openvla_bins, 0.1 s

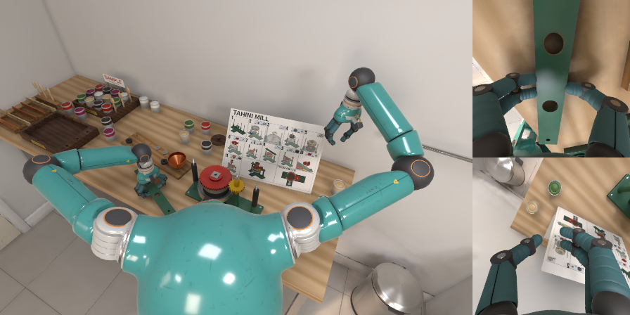R 368 -67 944, -2 70 71, -98 12 -15, 27, tips 0 -23 146, 12 21 146, -12 22 147. L -358 146 1132, -3 70 72, 78 -43 45, 37, tips 0 28 129, 12 -27 131, -12 -27 130. Base. Camera 926, 3 -70 -71

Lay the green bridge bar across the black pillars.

128 128 128 128 128 128 55 128 128 128 128 128 128 128 128 128 128 125 125 128 128 128 45 128 128 128 128 128 128 128 128 128 128 128 128
